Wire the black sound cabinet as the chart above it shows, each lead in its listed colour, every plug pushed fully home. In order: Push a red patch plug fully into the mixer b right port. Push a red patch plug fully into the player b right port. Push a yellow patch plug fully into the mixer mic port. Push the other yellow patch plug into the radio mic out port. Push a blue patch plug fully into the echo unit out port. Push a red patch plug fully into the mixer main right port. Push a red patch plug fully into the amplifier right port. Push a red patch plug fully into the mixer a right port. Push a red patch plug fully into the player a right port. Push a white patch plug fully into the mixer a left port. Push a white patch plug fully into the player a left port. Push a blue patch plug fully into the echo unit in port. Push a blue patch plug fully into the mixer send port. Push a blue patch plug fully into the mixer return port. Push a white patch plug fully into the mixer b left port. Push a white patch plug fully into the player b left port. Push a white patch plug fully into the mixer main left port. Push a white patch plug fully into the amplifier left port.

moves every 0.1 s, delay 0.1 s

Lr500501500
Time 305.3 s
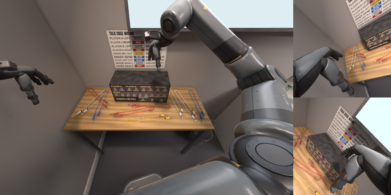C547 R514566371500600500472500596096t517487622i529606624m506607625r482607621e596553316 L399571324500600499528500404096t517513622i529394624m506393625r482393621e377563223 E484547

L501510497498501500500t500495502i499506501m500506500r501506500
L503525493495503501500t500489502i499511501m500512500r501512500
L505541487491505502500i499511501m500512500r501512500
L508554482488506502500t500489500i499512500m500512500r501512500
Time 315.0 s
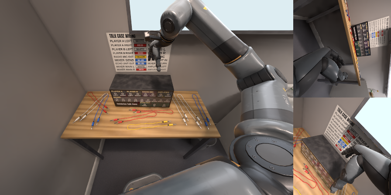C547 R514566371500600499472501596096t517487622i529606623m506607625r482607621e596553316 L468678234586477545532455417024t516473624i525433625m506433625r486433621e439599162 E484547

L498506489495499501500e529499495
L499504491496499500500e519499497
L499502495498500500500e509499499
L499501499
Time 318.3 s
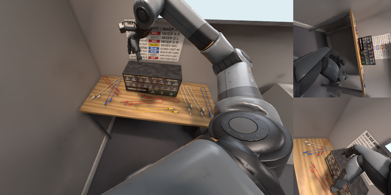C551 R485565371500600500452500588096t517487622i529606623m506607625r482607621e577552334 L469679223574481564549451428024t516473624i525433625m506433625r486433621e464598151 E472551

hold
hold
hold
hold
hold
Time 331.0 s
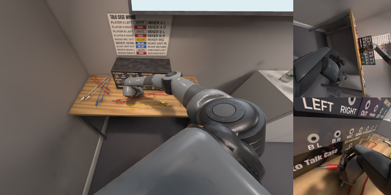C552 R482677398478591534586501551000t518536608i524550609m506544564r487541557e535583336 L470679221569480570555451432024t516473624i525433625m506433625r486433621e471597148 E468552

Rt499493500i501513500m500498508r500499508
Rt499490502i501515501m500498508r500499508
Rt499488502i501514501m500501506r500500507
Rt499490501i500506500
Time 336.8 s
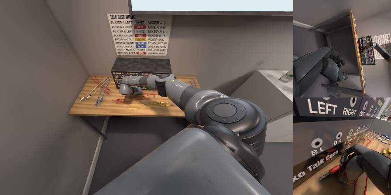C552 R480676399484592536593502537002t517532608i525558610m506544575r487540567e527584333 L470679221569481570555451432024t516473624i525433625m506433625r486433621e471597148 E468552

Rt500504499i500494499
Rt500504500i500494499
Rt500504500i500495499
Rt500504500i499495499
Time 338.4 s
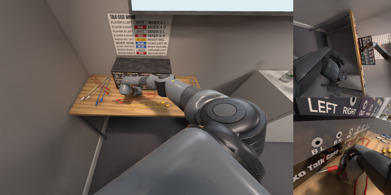C552 R480676399484592536593502537000t517537608i524551609m506544569r487540560e527584333 L470679221569481570555451432024t516473624i525433625m506433625r486433621e471597148 E468552

Rt501503498i500498497m500499500r500501500
Rt500496499i501507499m500500505r500500504
Rt500491500i501515500m500500506r500500507
Rt500489500i501515500m500501506
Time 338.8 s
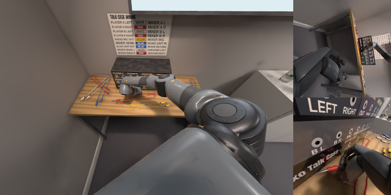C552 R480676399484592536593502537000t517535607i525553608m506543570r487540561e527584333 L470679221569481570555451432024t516473624i525433625m506433625r486433621e471597148 E468552

Rt500492500m500500504r500500504
Rt500497500
Ri500501500m500500501
hold
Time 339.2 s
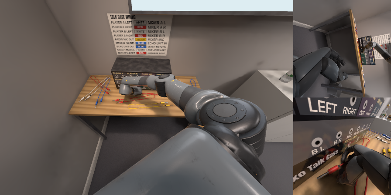C552 R480677399484592536593502537012t517526607i526566609m506544574r487540566e527584333 L470679221569481570555451432024t516473624i525433625m506433625r486433621e471597148 E468552

hold
hold
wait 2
R501496500
R502492500
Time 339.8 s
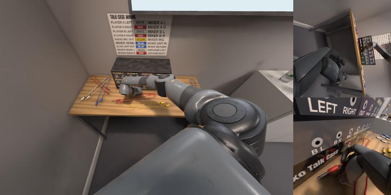C552 R480676399484592536593502537012t517526608i526566609m506544575r487540566e527584333 L470679221569481570555451432024t516473624i525433625m506433625r486433621e471597148 E468552

R503488500
R504487500
R504489499
R503492499
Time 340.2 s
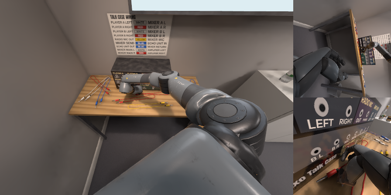C552 R482671399484592536593502537012t517526608i526566609m506544575r487540566e530582335 L470679221569481570555451432024t516473624i525433625m506433625r486433621e471597148 E468552

R502495500
R500498500
hold
hold
hold
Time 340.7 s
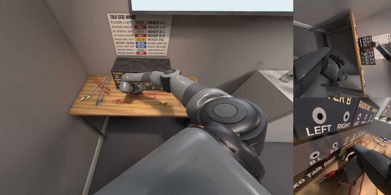C552 R482670399484592536593502537012t517526608i526566609m506544575r487540566e533580336 L470679221569481570555451432024t516473624i525433625m506433625r486433621e471597148 E468552

R499502500500501500500
R497504501500502500500
R496504501500503500500
R496504501500503500500
R496504501501503500500
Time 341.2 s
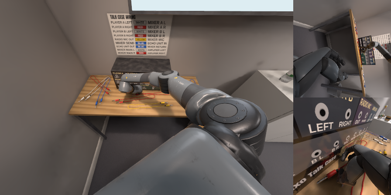C552 R481671399485592537594502534012t517526608i526566609m506544575r487540566e528582335 L470679221569481570555451432024t516473624i525433625m506433625r486433621e471597148 E468552

R497504501501503500500
R497505500500502500500
R498505500500502500500
R498505500
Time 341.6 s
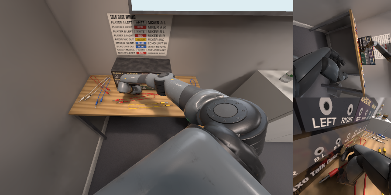C552 R480673399487592537595502530012t517526608i526566609m506544575r487540566e524583333 L470679221569481570555451432024t516473624i525433625m506433625r486433621e471597148 E468552

R499505501500501500500
R499506500
R500506500
R500506500
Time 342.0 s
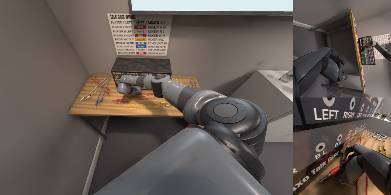C552 R479675400487592538596502529012t517526608i526566609m506544575r487540566e521584331 L470679221569481570555451432024t516473624i525433625m506433625r486433621e471597148 E468552

R500500500
hold
hold
hold
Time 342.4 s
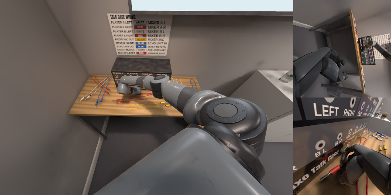C552 R479676399487592538596502529012t517526608i526566609m506544575r487540566e521585331 L470679221569481570555451432024t516473624i525433625m506433625r486433621e471597148 E468552

hold
hold
hold
R500501501
R500502500
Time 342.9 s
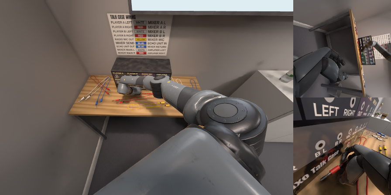C552 R479676400487592538596502529012t517526608i526566609m506544575r487540566e521585331 L470679221569481570555451432024t516473624i525433625m506433625r486433621e471597148 E468552

R500503500
R500503500
R500504500
hold
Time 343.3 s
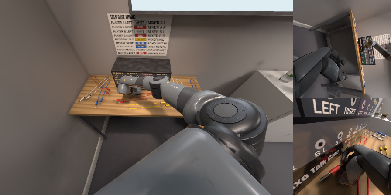C552 R479677400487592538596501529012t517526608i526566609m506544574r487540566e520585330 L470679221569480570555451432024t516473624i525433625m506433625r486433621e471597148 E468552

R500503500m500500501
hold
hold
R501497500m500500502r500500501
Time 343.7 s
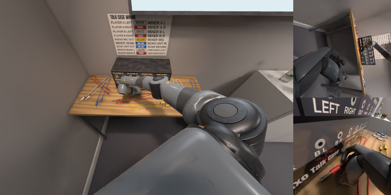C552 R479677400487592538596501529012t517526607i526566609m506544574r487540566e520585330 L470679221569480570555451432024t516473624i525433625m506433625r486433621e471597148 E468552

R502493499
R503490500m500500501
R504488499m500500499
R504488499m500500499
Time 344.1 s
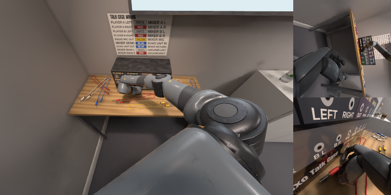C552 R480674399487592538596502529012t517526608i526566609m506544576r487540567e525583333 L470679220569481570555451432024t516473624i525433625m506433625r486433621e471597148 E468552

R503491499
hold
R500499500
hold
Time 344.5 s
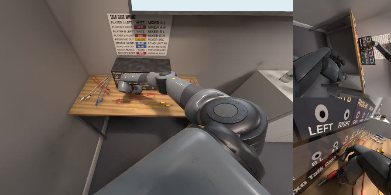C552 R481670399487592538596502529012t517526608i526566609m506544575r487540567e527582335 L470679221569481570555451432024t516473624i525433625m506433625r486433621e471597148 E468552

hold
R499500500
R498502501501501500500
R496503501
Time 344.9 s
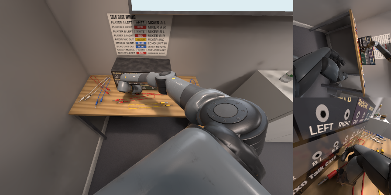C552 R481671399487592538596501529012t517526608i526566609m506544575r487540567e527582334 L470679221569481570555451432024t516473624i525433625m506433625r486433621e471597148 E468552

R495504501501500499500
R495503501r500500499
R496504501501500499500
R497504501501500499500
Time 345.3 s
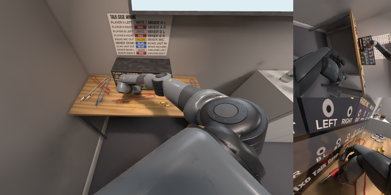C552 R479672400488591539596500528012t517526608i526566609m506544575r487540567e522583332 L470679221569481570555451432024t516473624i525433625m506433625r486433621e471597148 E468552

R498505501
R499505500
R499506500
R499506500
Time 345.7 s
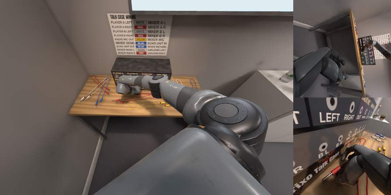C552 R478675400489591540596499528012t517526608i526566609m506544575r487540566e519584330 L470679221569481570555451432024t516473624i525433625m506433625r486433621e471597148 E468552

R500506500
R500506500
R500500500r500500501
hold
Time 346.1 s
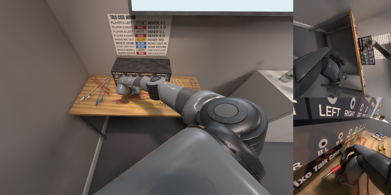C552 R478676400489591540596499528012t517526608i526566609m506544575r487540566e517585330 L470679221569480570555451432024t516473624i525433625m506433625r486433621e471598149 E468552

hold
hold
hold
hold
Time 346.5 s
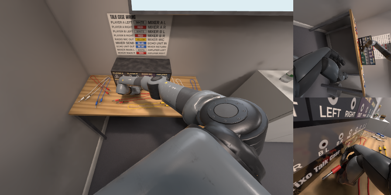C552 R478675400489591540596499528012t517526608i526566609m506544575r487540567e518585329 L470679221569481570555451432024t516473624i525433625m506433625r486433621e471597148 E468552

hold
hold
R500501500
R500502500r500500499
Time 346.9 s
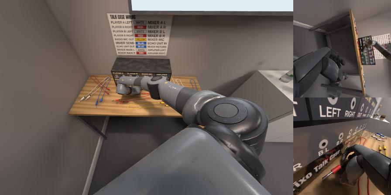C552 R478676400489591540596499528012t517526608i526566609m506544575r487540567e518585329 L470679221569481570555451432024t516473624i525433625m506433625r486433621e471597148 E468552

R500503500
hold
hold
R499503501501500500500
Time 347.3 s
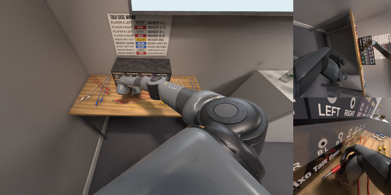C552 R478676400489591540596499528012t517526608i526566609m506544575r487540566e517585329 L470679221569480570555451432024t516473624i525433625m506433625r486433621e471597148 E468552

R499503501
Rr500501501
hold
hold
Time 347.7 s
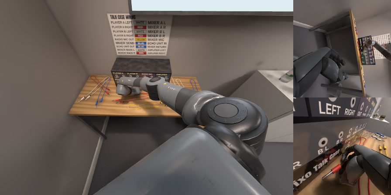C552 R478676400490591540596499528012t517526608i526566609m506544575r487540567e516585328 L470679221569480570555451432024t516473624i525433625m506433625r486433621e471597148 E468552

hold
hold
hold
R499501498m500500501r500499500
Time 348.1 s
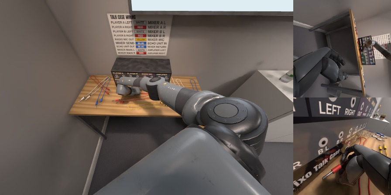C552 R478676400489591540596499528012t517526608i526566609m506544574r487541567e516585328 L470679221569481570555451432024t516473624i525433625m506433625r486433621e471597148 E468552

R499501495
R498501493
R498501492
hold
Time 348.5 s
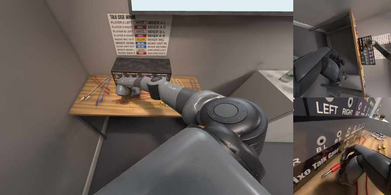C552 R477676398489591541596499528012t517526608i526566609m506544574r487540567e518585329 L470679221569481570555451432024t516473624i525433625m506433625r486433621e471597148 E468552

R499502498
hold
hold
hold
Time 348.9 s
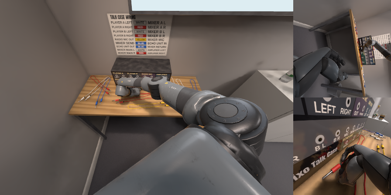C552 R477676397489591540596499528012t517526608i526566609m506544575r487540567e518585330 L470679221569481570555451432024t516473624i525433625m506433625r486433621e471597148 E468552

hold
hold
hold
hold
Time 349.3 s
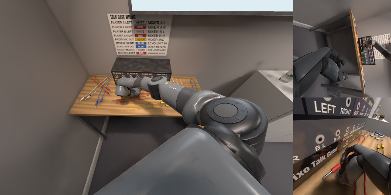C552 R477676397489591540596499528012t517526608i526566609m506544575r487540567e518585330 L470679221569481570555451432024t516473624i525433625m506433625r486433621e471597148 E468552

hold
R499501500499498500500
R500501501497494499500m500501502
R501500502495492498500
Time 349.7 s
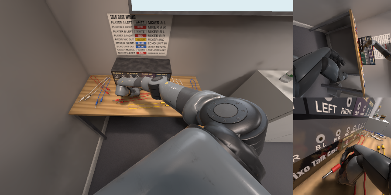C552 R477676397489592538595498532012t517526608i526566609m506544575r487540567e520585330 L470679221569480570555451432024t516473624i525433625m506433625r486433621e471597148 E468552

R502499503494491497500
R502499502495490497500m500500501
R502499502495490497500m500500499
R502501502495491497500m500499499
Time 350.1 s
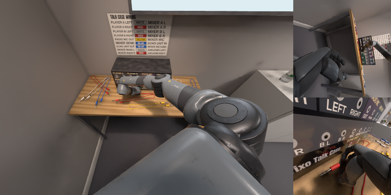C552 R478676397488595530590497544013t517526608i526566609m506544576r487540567e523584332 L470679221569481570555451432024t516473624i525433625m506433625r486433621e471597148 E468552

R501503502497494498500
R500505501499497499500
R500500500500500500500
R501499500500500500500
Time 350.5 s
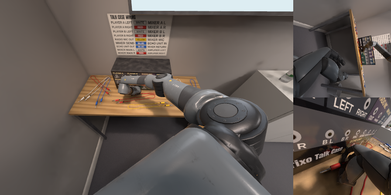C552 R478677398489596525586497550012t517527607i526566609m506544575r487540567e524584333 L470679221569480570555451432024t516473624i525433625m506433625r486433621e471597148 E468552

R500500501
hold
hold
hold
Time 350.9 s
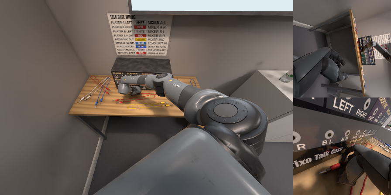C552 R478677398488596525586497550012t517526607i526566609m506544575r487540567e524583333 L470679221569481570555451432024t516473624i525433625m506433625r486433621e471597148 E468552

Rt500501500i500499500
Rt500505500i499495500
R499500500
Ri500495500
Ri500495500
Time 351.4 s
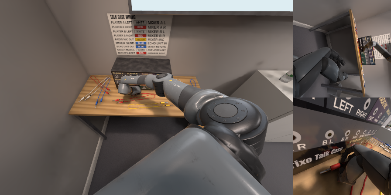C552 R478677398489596525586497550006t517530608i525562609m506544575r487540567e524583333 L470679221569481570555451432024t516473624i525433625m506433625r486433621e471597148 E468552

Rt500501500i500495500
Rt500501500i500495500
Rt500503500i500495500
Rt500504500i500495500
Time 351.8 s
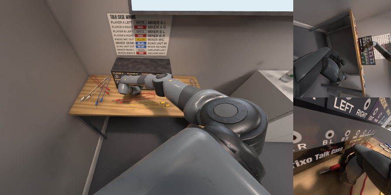C552 R478677398489596525586497550001t517532608i525556609m506544575r487540567e524583333 L470679221569481570555451432024t516473624i525433625m506433625r486433621e471597148 E468552

Rt500504500i500495500
Rt500504500i500495500
Rt500500499i500499499
R500501500t501505498i500495497m500500498r500500499
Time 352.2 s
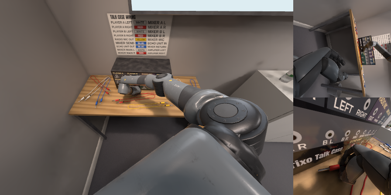C552 R478677398489596525586497550000t517535608i524553610m506544575r487540567e524583333 L470679221569481570555451432024t516473624i525433625m506433625r486433621e471597148 E468552

Rm500500497r500500497
hold
R500501500m500500497r500500497
Rm500500497r500500497
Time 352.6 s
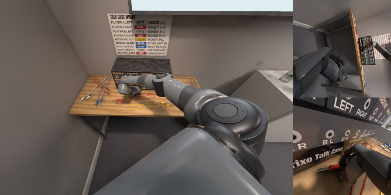C552 R478677398488596525586497550000t517535608i524552609m506544573r487540564e524583333 L470679221569481570555451432024t516473624i525433625m506433625r486433621e471597148 E468552

Rm500500497r500500497
Rm500500497r500501498
hold
hold
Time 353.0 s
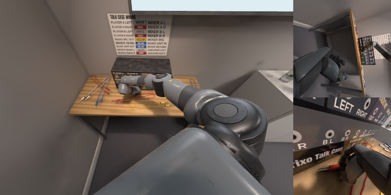C552 R478677398488596525586497550000t517535607i524552609m506544569r487541561e524583333 L470679221569481570555451432024t516473624i525433625m506433625r486433621e471597148 E468552

R500487500
R500473499m500500501
R501462493r500500501
R502460484499502500500
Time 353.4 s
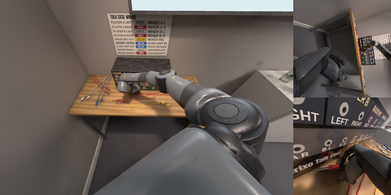C552 R478669397488596526586497550000t517536608i524552609m506544569r487541561e527580335 L470679220569480570555451432024t516473624i525433625m506433625r486433621e471597148 E468552

R502466480499511500500m500500501
R501478480499520500500
R499485482497523503500
R500488484495522507500
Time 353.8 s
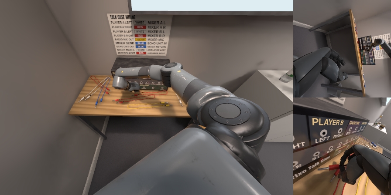C552 R478657389492596526594499533000t517536608i524552609m506544570r487541562e532574339 L470679221569481570555451432024t516473624i525433625m506433625r486433621e471597148 E468552

R502489487493520511500
R502490488492518514500
R501489489493518516500
R501489489494518516500
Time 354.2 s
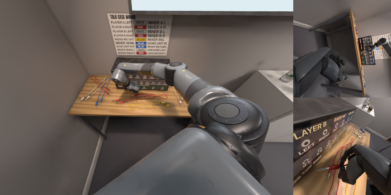C552 R479652383482596520598517504000t517536608i524552609m506544570r487541562e536573339 L470679221569481570555451432024t516473624i525433625m506433625r486433621e471597148 E468552

R500488490494517517500
R501489490495517517500
R501489490497517517500
R501492490498517518500e532509494
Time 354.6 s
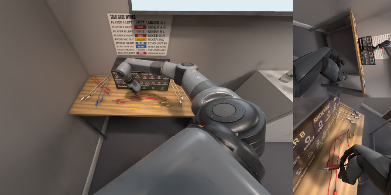C552 R478647379464591521589540477000t517536608i524552609m506544570r487541562e548574340 L470679221569481570555451432024t516473624i525433625m506433625r486433621e471597148 E468552

R501501494499516518500
R500510499500515517500
R500512502501514515500
R500512502501512513500
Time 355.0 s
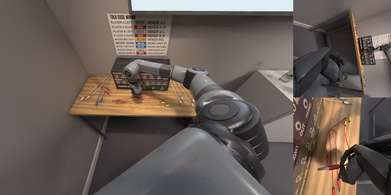C552 R478648377448580531568560457000t517536608i524552609m506544570r487541562e559579337 L470679221569481570555451432024t516473624i525433625m506433625r486433621e471597148 E468552

R500514504501507509500
R500516504501503505500
R500511503
hold
